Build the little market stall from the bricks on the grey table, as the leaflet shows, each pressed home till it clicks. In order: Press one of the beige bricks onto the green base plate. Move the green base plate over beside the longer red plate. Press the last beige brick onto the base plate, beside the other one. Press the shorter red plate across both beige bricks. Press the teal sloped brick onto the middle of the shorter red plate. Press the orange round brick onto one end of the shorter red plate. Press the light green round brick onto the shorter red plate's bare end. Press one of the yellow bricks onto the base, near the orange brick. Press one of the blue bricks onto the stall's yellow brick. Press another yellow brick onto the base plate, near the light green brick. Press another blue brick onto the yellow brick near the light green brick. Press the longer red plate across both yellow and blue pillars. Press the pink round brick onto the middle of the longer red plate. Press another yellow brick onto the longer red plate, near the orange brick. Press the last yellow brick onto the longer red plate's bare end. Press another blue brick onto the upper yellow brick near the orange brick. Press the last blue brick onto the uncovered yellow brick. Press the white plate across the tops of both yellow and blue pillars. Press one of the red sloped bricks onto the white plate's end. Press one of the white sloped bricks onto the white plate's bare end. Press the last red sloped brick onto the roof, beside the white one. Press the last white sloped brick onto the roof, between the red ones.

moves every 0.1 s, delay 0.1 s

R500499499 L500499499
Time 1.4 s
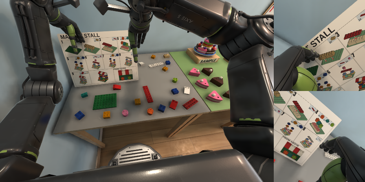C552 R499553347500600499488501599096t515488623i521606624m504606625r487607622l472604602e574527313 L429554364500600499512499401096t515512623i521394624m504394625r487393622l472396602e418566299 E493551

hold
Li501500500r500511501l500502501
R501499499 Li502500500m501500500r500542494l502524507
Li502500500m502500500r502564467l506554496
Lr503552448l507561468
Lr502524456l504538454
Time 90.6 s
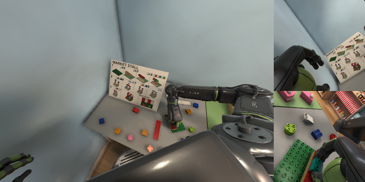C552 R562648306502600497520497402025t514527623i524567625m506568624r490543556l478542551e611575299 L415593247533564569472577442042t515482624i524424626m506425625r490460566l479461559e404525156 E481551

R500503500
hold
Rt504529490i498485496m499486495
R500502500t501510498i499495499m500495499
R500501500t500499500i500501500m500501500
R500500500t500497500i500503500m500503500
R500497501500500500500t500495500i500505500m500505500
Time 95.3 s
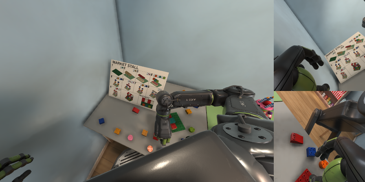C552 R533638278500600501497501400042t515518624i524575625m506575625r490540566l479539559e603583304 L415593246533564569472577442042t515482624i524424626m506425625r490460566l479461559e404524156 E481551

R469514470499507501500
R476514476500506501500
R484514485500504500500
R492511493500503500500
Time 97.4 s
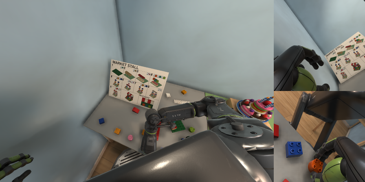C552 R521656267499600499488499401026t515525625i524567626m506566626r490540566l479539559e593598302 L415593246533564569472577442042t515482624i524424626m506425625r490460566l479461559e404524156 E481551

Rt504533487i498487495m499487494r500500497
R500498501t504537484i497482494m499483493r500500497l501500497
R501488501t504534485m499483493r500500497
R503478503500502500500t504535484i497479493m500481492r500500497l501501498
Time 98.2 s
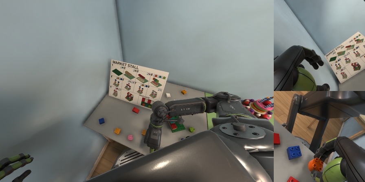C552 R527643276500600500466500406023t515529624i524567625m507567625r490540560l479540554e606585300 L415593246533564569472577442042t515482624i524424626m506425625r490460566l479461559e404524156 E481551

R532485539499529500500r500501497l500501498
R532487540500530500500
R531489540500530499500
R531491540500530499500r500501499l500501499
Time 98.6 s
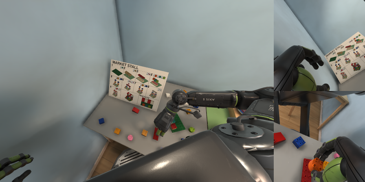C552 R541636293500600500428500430023t515529624i524567625m507567625r490541557l478541552e621564288 L415593246533564569472577442042t515482624i524424626m506425625r490460566l479461559e404524156 E481551

R531493540500530500500
R531496540500530500500
R527500536500527500500r499502499
R522504529500523500500
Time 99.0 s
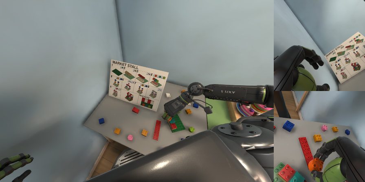C552 R554635310500600500405500468023t515529624i524567625m507567625r490542556l478542551e626551279 L415593246533564569472577442042t515482624i524424626m506425625r490460566l479461559e404524156 E481551

R514511518500514500500
R506516508
R501511503
hold
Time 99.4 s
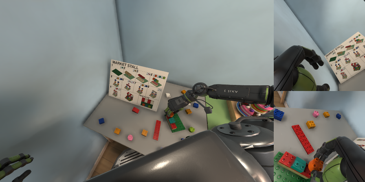C552 R559640314499600500402499480023t515529624i524567625m507567625r489543556l478542551e626551279 L415593246533564569472577442042t515482624i524424626m506425625r490460566l479461559e404524156 E481551

R499500501
hold
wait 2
R501502502499499499500
R502505503
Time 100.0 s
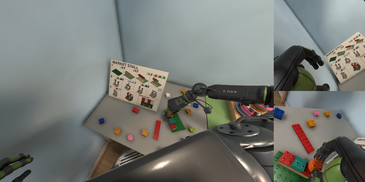C552 R559640315500600500402500479023t515529624i524567625m507567625r489543556l478542551e626551279 L415593246533564569472577442042t515482624i524424626m506425625r490460566l479461559e404524156 E481551

R501508503
R500510501
R500510500
R500508499
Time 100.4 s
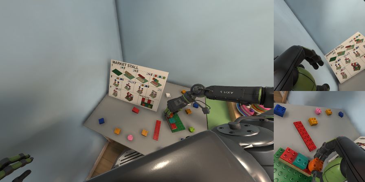C552 R559644315500600499402500479023t515529624i524567625m507567625r489543556l478542551e625554281 L415593246533564569472577442042t515482624i524424626m506425625r490460566l479461559e404524156 E481551

R500505499
R500503500
hold
hold
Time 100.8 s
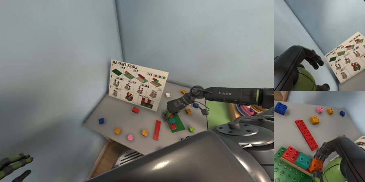C552 R559646315500600499402500479023t515529624i524567625m507567625r489543556l478542551e625555281 L415593246533564569472577442042t515482624i524424626m506425625r490460566l479461559e404524156 E481551

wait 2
R499500501501499501500
R499502501
R500504501500500500500
R500506500
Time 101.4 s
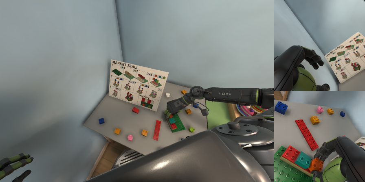C552 R559647315500600500402500478023t515529624i524567625m507567625r489543556l478542551e625556281 L415593246533564569472577442042t515482624i524424626m506425625r490460566l479461559e404524156 E481551

R500508500
R501510499
R501510499499500500500
Rt506536484
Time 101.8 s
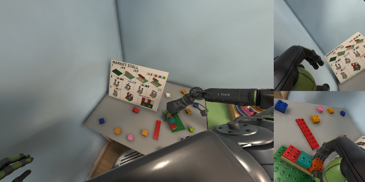C551 R559648315499600500402499478023t515528624i524567625m507566624r489543556l478542551e625556282 L415593247533564569472577442042t515482624i524424626m506425625r490460566l479461559e404525157 E481551

Rt505536484i497481494m498482493
R501505500
R500502500
R500502501
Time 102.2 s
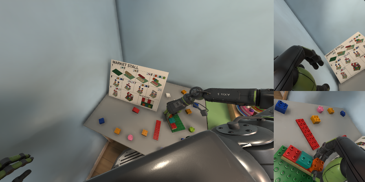C552 R559648315500600500402499478023t515529624i524567625m505566625r489543556l478542551e625556282 L415593247533564569472577442042t515482624i524424626m506425625r490460566l479461559e404525157 E481551

R500502501
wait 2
R500501501t502519494i498490497m501491497
R500500501t500501500i500499500m500499500
Rt500498500i500502500m500502500
R500497500t500496500i500504500m499504500
R502488499t500491500i500509500m500509500r500499502l500499501
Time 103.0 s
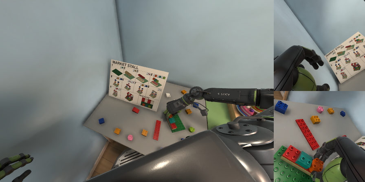C552 R559648315500600500402499478027t515526624i525569625m505568625r489543556l478542551e625556281 L415593246533564569472577442042t515482624i524424626m506425625r490460566l479461559e404524156 E481551

R504478498500502500500t500491500i499508500m501509500r501496503l500500503
R513480492500511500500t500494500i499504500m501504500r500499505l500499504
R523487485500521500500t500499500i499500500r500499503e507462471
R531495479500528500500m501499500r500501505l501498505
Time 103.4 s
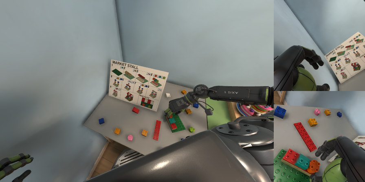C552 R564640312500600500401500489043t514518624i524576625m506576625r490541560l478541554e627544273 L415593246533564569472577442042t515482624i524424626m506425625r490460566l479461559e404524156 E481551

R534500478500531500500i500499500r500499505l501498503
R536505477499531500500l501499503
R536508479500531500500r500500502
R535511479500530499500r500500501l500500501
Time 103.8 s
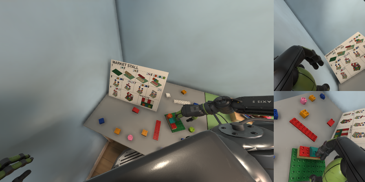C552 R579641302500600500406500535042t515519624i524575625m506575625r490540565l479539558e628533257 L415593246533564569472577442042t515482624i524424626m506425625r490460566l479461559e403525156 E481551

R532513479499527500500r500500501
R523514485499520500500
R512513491499512500500
R505508496
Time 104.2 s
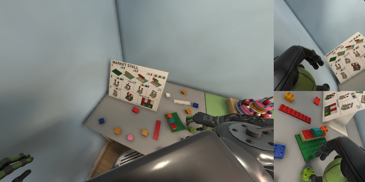C551 R591647294500600501424500565042t515519624i524575625m506575625r490540566l478539559e629537243 L415593247533564569472577442042t515482624i524424626m506425625r490460566l479461559e403525157 E481551

hold
hold
hold
R501507502
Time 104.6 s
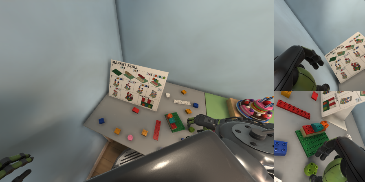C552 R592648293500600500426500567042t515519624i524575625m506575625r490540566l478539559e629537243 L415593247533564569472577442042t515482624i524424626m506425625r490460566l479461559e403525156 E481551

R502515502
R502517502
R501514502
R500508501
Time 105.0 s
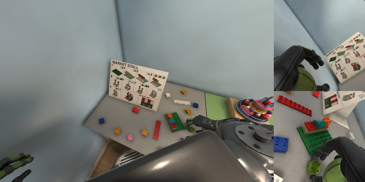C552 R593653294500600500426500567042t515519624i524575625m506575625r490540566l478539559e630542244 L415593247533564569472577442042t515482624i524424626m506425625r490460566l479461559e403525157 E481551

hold
hold
hold
Rt500511500i500488500m500488500
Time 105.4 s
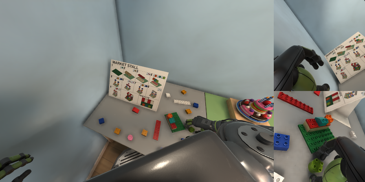C552 R593655294500600500426500567042t515519624i524575625m506575625r490540566l478539559e630544244 L415593247533564569472577442042t515482624i524424626m506425625r490460566l479461559e403525157 E481551

hold
Rt500511500i500489500m500489500
Rt501506499i499497499m500498499
Rt503521494i498491497m499493496r500500498l501500498
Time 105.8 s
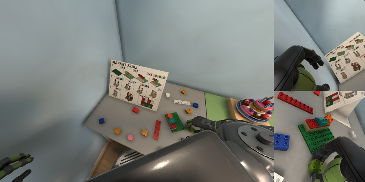C552 R593655294500600500426500567026t514525625i524566626m507566626r490540566l478539559e630544244 L415593247533564569472577442042t515482624i524424626m506425625r490460566l479461559e403525157 E481551

Rt504534486i498484494m499486493r500500497
R499495501t504536484i498482493m499484492l501501497
R499485501t504537484i497478493m500481492r500500497
R495476501500497500500i497478492r500500497l501501498e497479495
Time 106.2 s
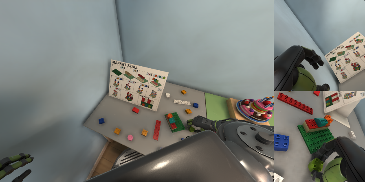C552 R593652294500600500426500567023t515528624i524567625m506566625r490540563l479540556e629542244 L415593247533564569472577442042t515482624i524424626m506425625r490460566l479461559e403525156 E481551

R487473502500490500500m499481492l500500498
R479475503500482500500r500500497l500500498
R472478505500476500500t505536484i496481493l500500498
R469482506500473500500t506535485m500482493r500501497l500501498
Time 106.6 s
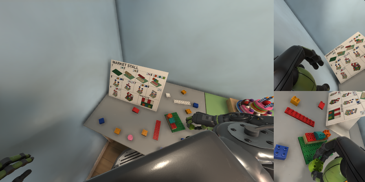C551 R586643295500600500414500551022t514528624i526565625m505566625r490540560l479540554e628534247 L415593247533564569472577442042t515482624i524424626m506425625r490460566l479461559e403525157 E481551

R468485505500472500500
R468487505500472500500t505534486i495482494r500501498l500501498
R467489506500472500500t505533486m500483492r500501498e498507528
R470493506501474500500i496483494l500501499e500513523
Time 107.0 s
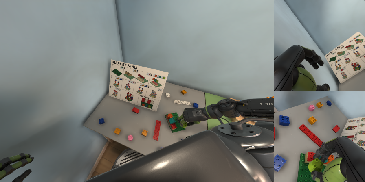C552 R571636297501600500400501506023t514528624i525566625m506566625r490541557l478541552e627531264 L415593247533564569472577442042t515482624i524424626m506425625r490460566l479461559e403525156 E481551

R474498505501476500500t505531487m500484493r499501499
R481505504500482500500r499502499
R489512503500491501500
R495512502500498501500
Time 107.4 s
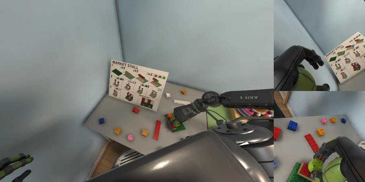C552 R562638299500600501402500479023t516528624i525566625m506566625r490543556l478542551e627539273 L415593246533564569472577442042t515482624i524424626m506425625r490460566l479461559e404524156 E481551

R499506501
hold
hold
hold
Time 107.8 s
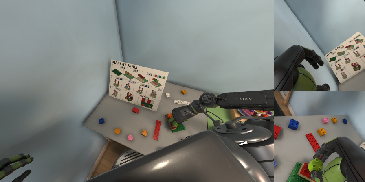C552 R562640299500600501402500480023t516528624i525566625m506565625r490543556l478542551e627541273 L415593246533564569472577442042t515482624i524424626m506425625r490460566l479461559e404524156 E481551

R501502502498497499500
R502504502496494498500
R502507501
R500509501t502532487
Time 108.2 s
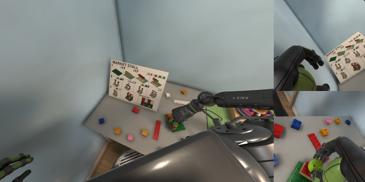C552 R563642299501600497403501475023t516528624i525566625m506565625r490543556l478542551e627544275 L415593246533564569472577442042t515482624i524424626m506425625r490460566l479461559e404524156 E481551

R500509501
R499508502
R499505502
R500503501
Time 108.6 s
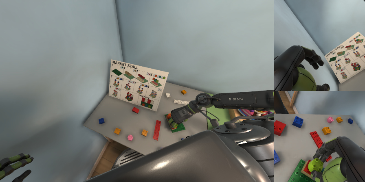C552 R562645299502600497403501474023t515528624i525566625m506566625r490543556l478542551e627546277 L415593246533564569472577442042t515482624i524424626m506425625r490460566l479461559e404524156 E481551

R500501501
hold
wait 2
R499500501500501500500
R499500501499502500500
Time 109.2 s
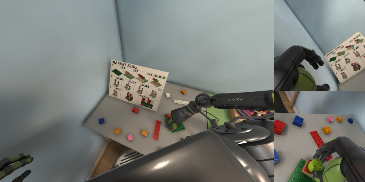C552 R563646299502600497403501475023t515528624i525566625m506566625r490543556l478542551e626547277 L415593246533564569472577442042t515482624i524424626m506425625r490460566l479461559e404524156 E481551

R500501501
R500504501500501500500
R500507500
R500508500
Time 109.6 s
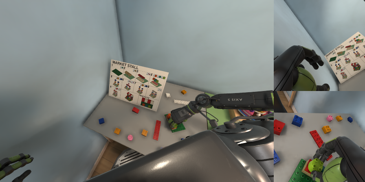C552 R563647299501600497403501477023t515528624i525566625m506566625r490543556l478542551e626547277 L415593246533564569472577442042t515482624i524424626m506425625r490460566l479461559e404524156 E481551

R501509500
R501508500t504532487i496482494
R501508500t504535485i496481493m500484493
hold
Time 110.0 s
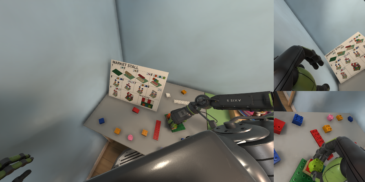C551 R563648300501600497403500477023t515527624i525565625m506565625r490543556l478542551e627548278 L415593247533564569472577442042t515482624i524424626m506425625r490460566l479461559e404525157 E481551

R501504501t504536485i496482494m499483493
R500501501
R500501501
hold
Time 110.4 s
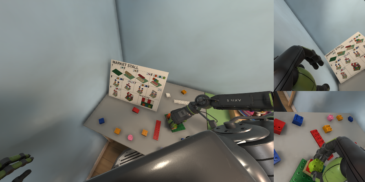C552 R563648299501600497403501477023t514527624i524565625m505565625r490543556l478542551e626548277 L415593247533564569472577442042t515482624i524424626m506425625r490460566l479461559e403525156 E481551

hold
R500501501t502519494i499490497m501491496
R500500501t501500500i500499500m500499500
R500499501t500498500i500502500m500502500
R500497501t500496500i499504500m499504500
R501488501t500492500i500510500m500510500r500499502l500499501
R503479502500501500500t500492500i499510500m501510500r501496503l501498505
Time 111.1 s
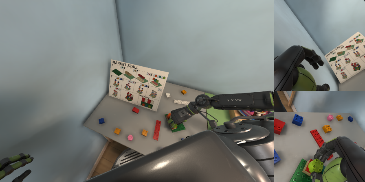C552 R563647299501600497403501477030t514524624i524569625m505568625r490543556l478542551e626546276 L415593246533564569472577442042t515482624i524424626m506425625r490460566l479461559e404524156 E481551

R508481507500510500500t500495500i500505500m501505500r500499505l500499503
R513487512500520500500t501499500m501501500r500499503l501499506
R519493515500526500500m501499500r500501505l501499504
R523497518500528500500i500499500
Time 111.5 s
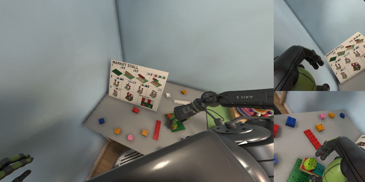C552 R567639303501600497400501497043t515518624i524576626m506576625r490541561l478540556e627537271 L415593246533564569472577442042t515482624i524424626m506425625r490460566l479461559e404524156 E481551

R524500519500529500500r500501503
R523501519500530500500r500500502l500500501
R523502519501530500500
R523503519501529499500
